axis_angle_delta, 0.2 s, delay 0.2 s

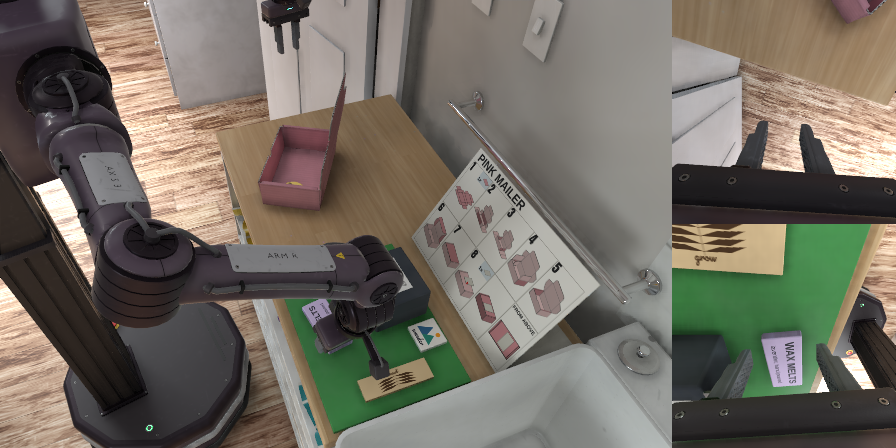R 327 -507 55, 1 34 -94, -100 3 0, 69. L 618 234 178, -2 -5 -100, -100 -3 2, 34. Base. Camera 68 -919 885, 35 58 -74, 86 -52 0

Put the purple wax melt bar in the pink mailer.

right position: 0.0 1.0 -1.8
left position: 0.0 0.0 0.0
base: 0.0 0.0 0.0
